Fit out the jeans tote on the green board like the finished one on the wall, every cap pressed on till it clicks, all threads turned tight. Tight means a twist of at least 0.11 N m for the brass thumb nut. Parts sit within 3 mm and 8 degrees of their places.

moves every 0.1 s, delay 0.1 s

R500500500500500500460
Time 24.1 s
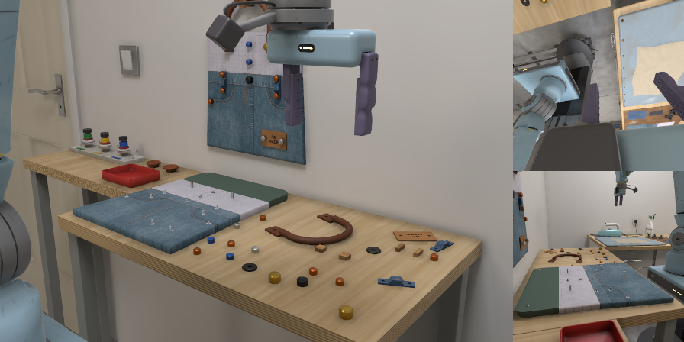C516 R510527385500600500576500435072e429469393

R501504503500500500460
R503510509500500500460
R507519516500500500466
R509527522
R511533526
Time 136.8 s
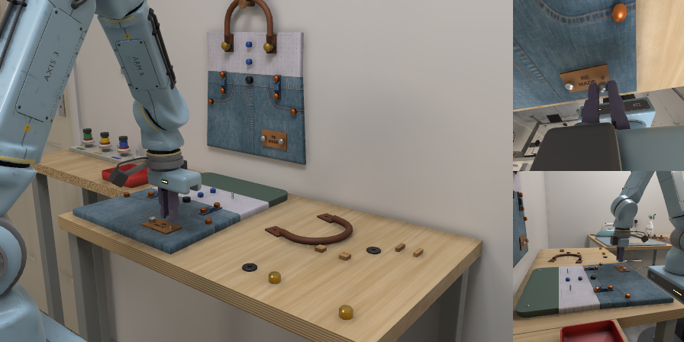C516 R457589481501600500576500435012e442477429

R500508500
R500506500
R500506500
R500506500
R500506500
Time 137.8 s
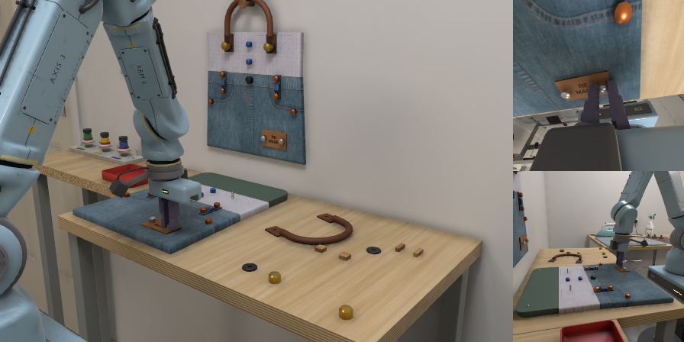C516 R458594481501600500576499434013e444479432

R500506499
R500502499500500501510
hold
hold
R500501499
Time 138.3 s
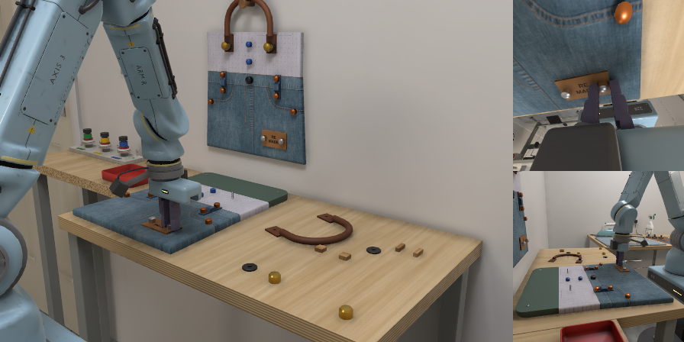C516 R457594481501600501576500435021e444479432

hold
hold
R499496500
R499489501e499496493
R501480501500501500503
R507477501500505500500
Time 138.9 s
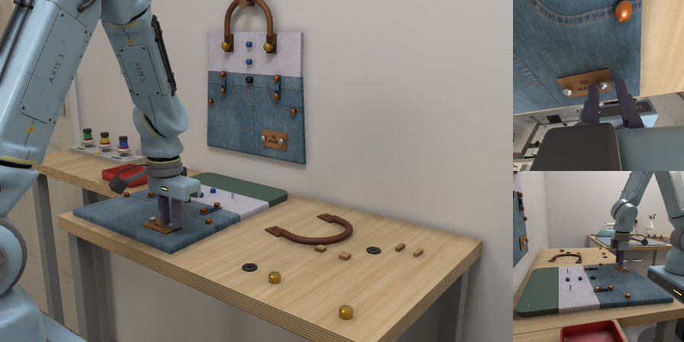C516 R457591481501600500576500434023e443478430

R522484503500516500500
R539493505500527501500
R548500505500533501500
R550501505500535500500
R551502506500536500500
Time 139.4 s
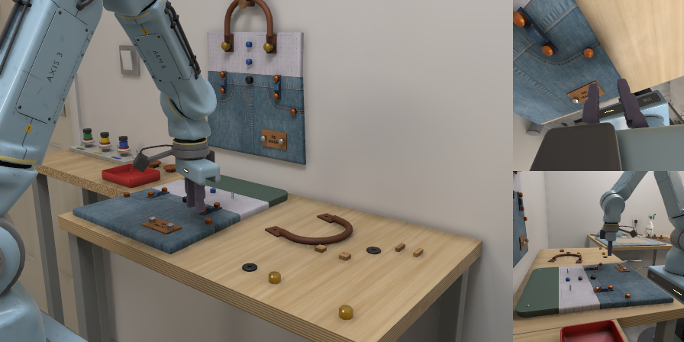C516 R472585483500600500547500412026e446478429

R551502506500536500500
R550502506500535500500
R550501506500536499500
R550502506500536499500
R549502506500535500500e523521512
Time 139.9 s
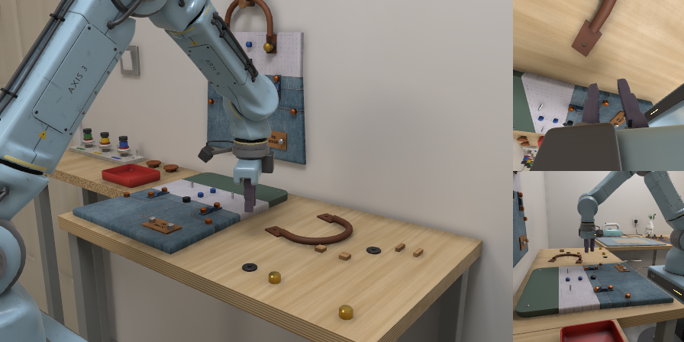C516 R500585486500600500480500402026e457486436

R551502506500535500500
R550502505500535500500
R550502506500535499500
R550502506500535499500
R548504506500534500500
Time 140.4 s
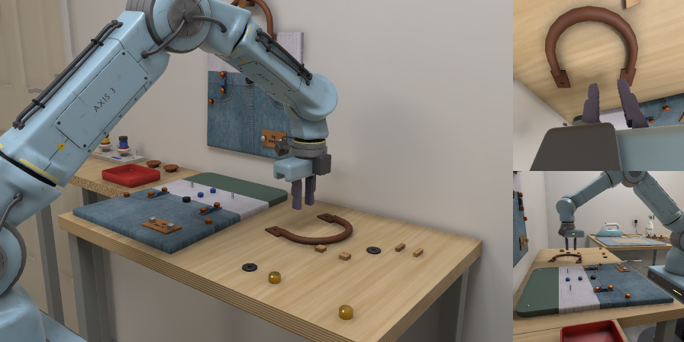C516 R528586489500600499423500436026e469500444

R545509505501532500500
R531517503501521499500
R516522501500511499500
R506520501
R501516501
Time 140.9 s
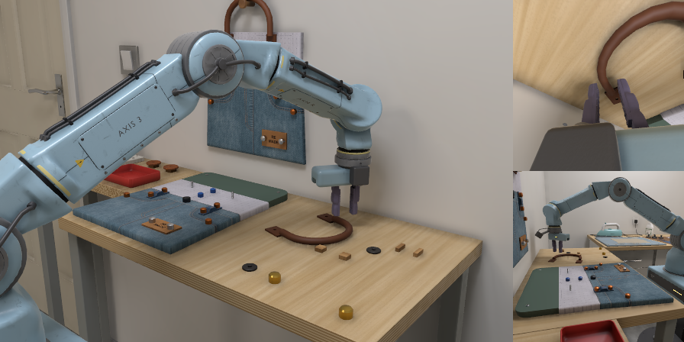C516 R547593491500600499402500479026e480517451

R500512500
R500509500
R500504500
hold
R500500500
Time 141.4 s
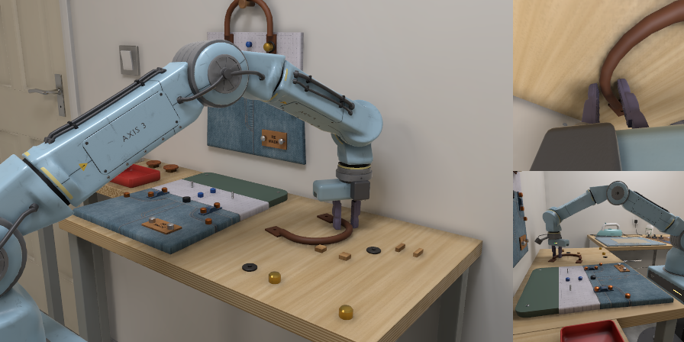C516 R547599491501600500402501479026e481519452

hold
hold
R500500500500500500487
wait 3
R500500500500500500495
hold
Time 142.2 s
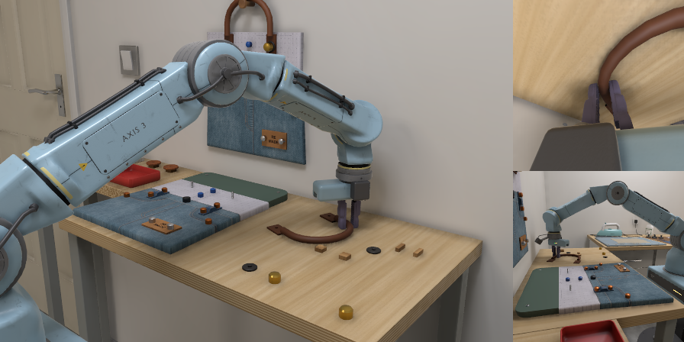C516 R547599491501600500402501479015e481519452

R500495500
R500486500
R496476503500498500500
R491468508500494500500
R481471518501486500500
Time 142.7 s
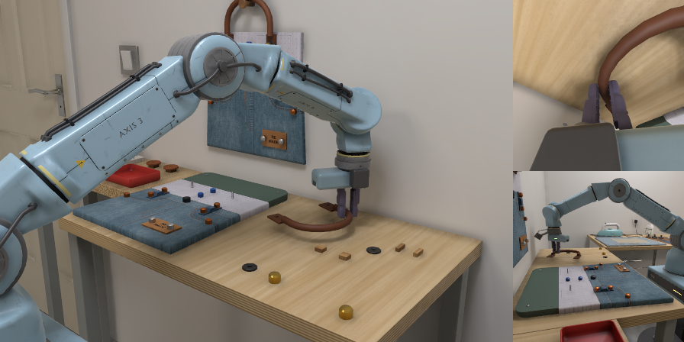C516 R546591492501600500403501476014e479517451

R470485529501478500500e486486504
R462497536501473500500
R461500537501472500500
R460499537501471500500
R460501537501471501500
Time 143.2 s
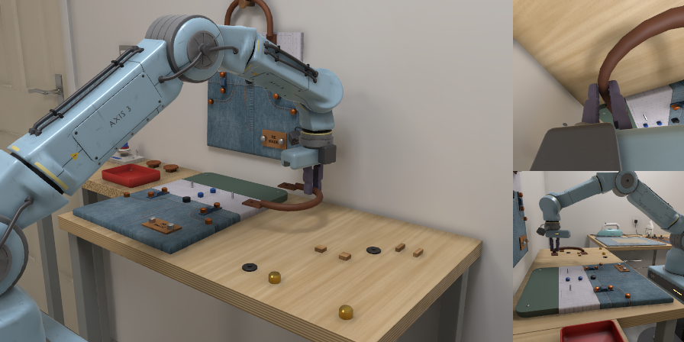C516 R528585509501600502423502436014e471510454

R460501537501472501500
R461500536502473500500
R461500537502471500500
R461499536501472500500
R460500537501472500500
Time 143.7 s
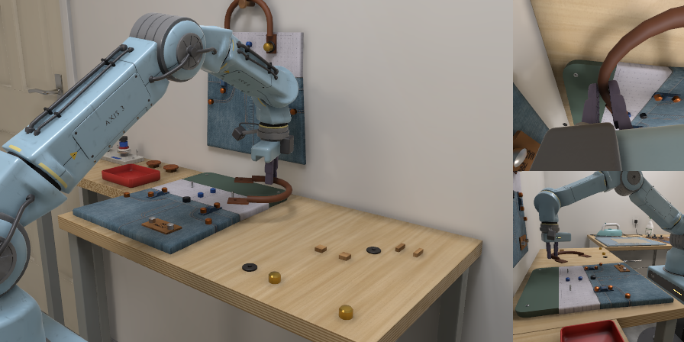C516 R506585529498600504468503405014e464510462

R460500537502472500500
R461500537502472500500e490513518
R461500536501472500500e489516519
R463500535501473500500
R464500533502474500500
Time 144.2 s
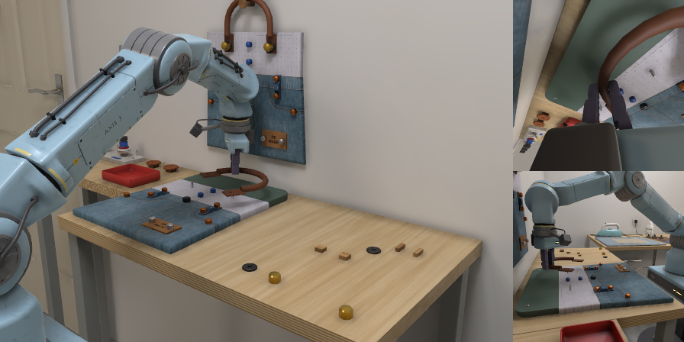C516 R485585550496600505521505402014e457516472

R471502527501479500500
R480504518501486500500
R490505510501493500500
R497502503500497500500
hold
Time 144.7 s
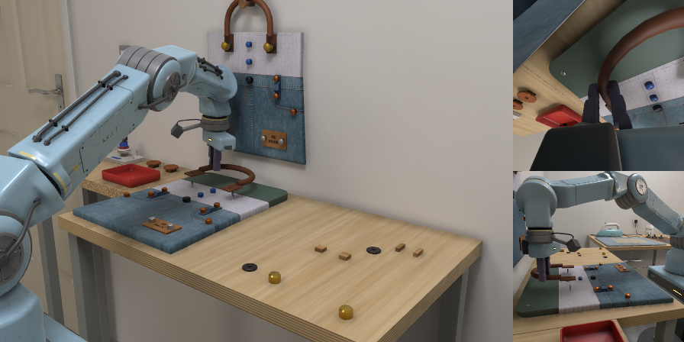C516 R473587560495600505548507412014e451524481

R500500500
hold
hold
R500502500500497499500
R500504500501495499500
R500505500
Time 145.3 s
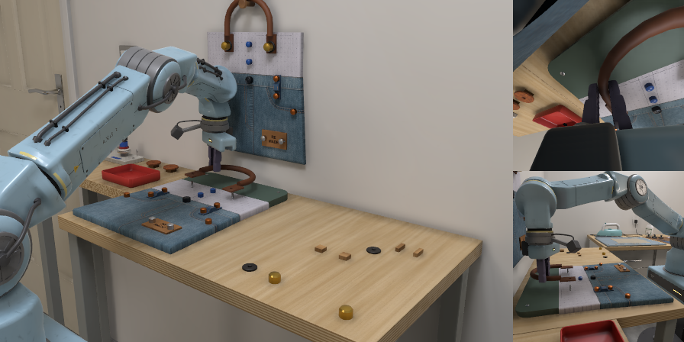C516 R473588560495600505551506414014e451524481

R500504500500499500500
R499503501
R498503501
R498503502501500501500
R497504503
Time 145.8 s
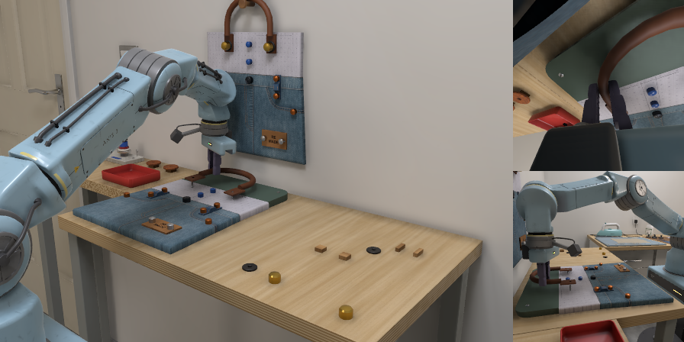C516 R473590561495600505552507415014e451525481

R497505502500500500500
R498506502499499498500
R499507501498500497500
R499508501498500497500
R499507500497500497500
